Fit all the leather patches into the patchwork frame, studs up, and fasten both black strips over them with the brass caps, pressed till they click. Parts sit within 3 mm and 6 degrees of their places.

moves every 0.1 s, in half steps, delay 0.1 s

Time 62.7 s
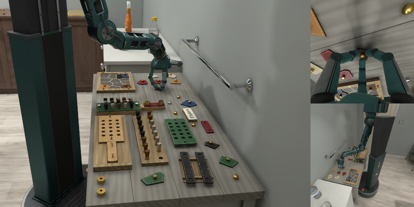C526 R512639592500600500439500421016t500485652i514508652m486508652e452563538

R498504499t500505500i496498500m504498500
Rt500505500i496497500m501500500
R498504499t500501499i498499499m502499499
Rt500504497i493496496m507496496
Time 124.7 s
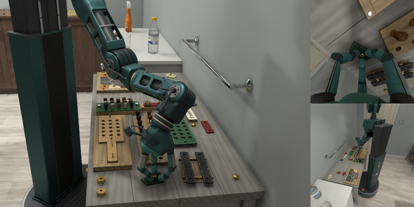C526 R506639422500600500581500559016t500485652i515509652m485508652e475576480

Rt500504500i496498500m504498500
R500504500t500499500i496498500m504498500
Ri496498500m504498500
Rt500504498i496498498m504498498
R499504502t500508497i492495495m508495495
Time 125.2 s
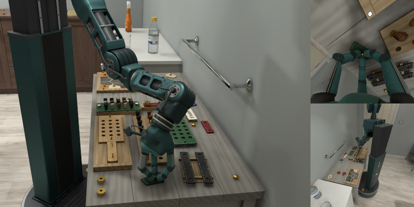C526 R506639422500600500581500559009t500486652i511506653m489506653e476576480

Rt500511495i488493492m512493492
hold
Rt500508496i490494494m510494494
R499500502t500507497i491495495m509495495
R500496500i492496495m508496495
R500486500t500506498i492496496m508496496
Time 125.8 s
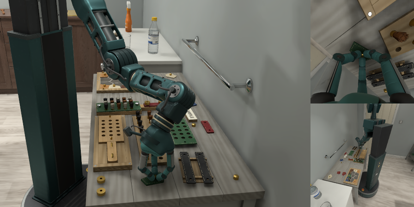C526 R506639422500600500581500559007t500488652i510506652m490506652e475577481

R502474501t500506497i493496496m507496496
R510454506498502496500i493497496m507497496
R524436514496504491500i493497496m507497496
R553440536492510481500i492497496m507497496
